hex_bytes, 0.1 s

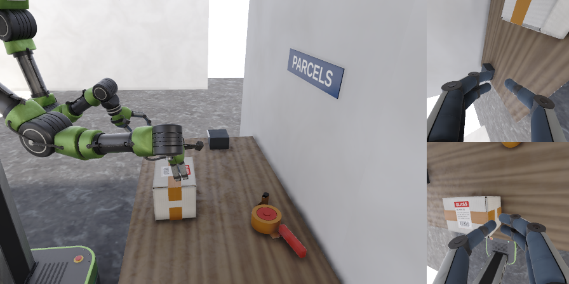R -90 484 782, 12 92 37, 18 34 -92, 5, tips 0 -11 145, 12 10 146, -12 11 147. L -281 492 1155, 75 56 36, -51 83 -24, 22, tips 0 20 145, 12 -19 146, -12 -19 146. Base. Camera 744, 1 43 90, 100 -3 0

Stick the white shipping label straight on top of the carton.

80280E7F9800800800F5F8008008008008008008008008007F77FC801800800800D37800800800800800800800800800800800800
